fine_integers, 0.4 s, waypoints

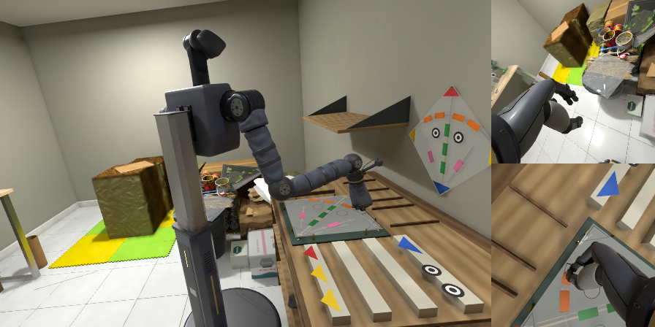R 414 -512 908, 53 31 -79, -50 -64 -59, 0, tips 15 39 124, 18 50 125, 7 45 63, -10 43 55, -22 42 51. L 400 440 1109, 0 0 -100, 0 -100 0, 33, tips 15 -23 125, 24 -71 126, 6 -71 125, -10 -40 66, -21 -39 59. Base. Camera -591 -859 1427, 67 69 -27, 69 -72 -11
41399,-51159,90848,-23954,9325,-5526,0,1536,3927,12411,1757,4990,12525,659,4491,6300,-987,4267,5545,-2204,4154,5055,40015,43984,110884,-31403,-40,-25,3257,1454,-2297,12457,2385,-7053,12570,645,-7056,12532,-968,-4011,6636,-2103,-3938,5919,0,0,0

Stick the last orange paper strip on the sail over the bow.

41113,-51359,89859,-26592,9976,-5596,0,1727,4282,12322,1713,4706,12456,658,4376,6702,-982,4160,5953,-2123,4041,5408,40005,43972,110887,-31404,-38,-23,3263,1466,-2305,12459,2387,-7047,12572,645,-7022,12536,-977,-4002,6610,-2080,-3933,5918,2,0,2
